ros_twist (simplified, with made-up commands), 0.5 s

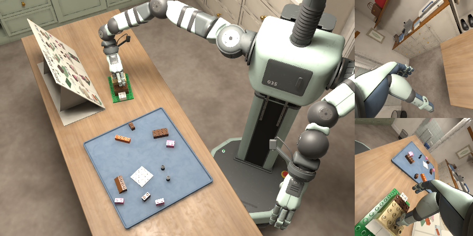R 140 -670 103, -2 0 -100, 77 64 -2, 76, tips 13 -5 105, 21 84 106, 6 83 106, -8 35 53. L 571 92 391, 0 0 -100, -100 0 0, 81, tips 13 10 103, 18 -89 104, 3 -89 105, -11 -90 102. Base. Camera 996 -12 1280, -53 -23 -82, -41 91 0

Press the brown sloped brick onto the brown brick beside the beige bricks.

right_twist: {linear: {x: 0.242, y: 0.129, z: -0.004}, angular: {x: 0.00, y: 0.00, z: 0.08}}
right_gripper: {position: 0.081}
right_thumb: {thumb_x: 0.000, thumb_y: -0.003, thumb_z: -0.001}
right_index: {index_x: -0.002, index_y: 0.000, index_z: -0.001}
right_middle: {middle_x: 0.000, middle_y: 0.000, middle_z: 0.000}
right_ring: {ring_x: 0.000, ring_y: 0.000, ring_z: 0.000}
left_twist: {linear: {x: 0.001, y: 0.000, z: 0.000}, angular: {x: 0.00, y: 0.00, z: 0.00}}
left_gripper: {position: 0.081}
left_thumb: {thumb_x: 0.000, thumb_y: 0.000, thumb_z: 0.000}
left_index: {index_x: 0.000, index_y: 0.000, index_z: 0.000}
left_middle: {middle_x: 0.000, middle_y: 0.000, middle_z: 0.000}
left_ring: {ring_x: 0.000, ring_y: 0.000, ring_z: 0.000}
cmd_vel: {linear: {x: 0.000, y: 0.000}, angular: {z: 0.000}}
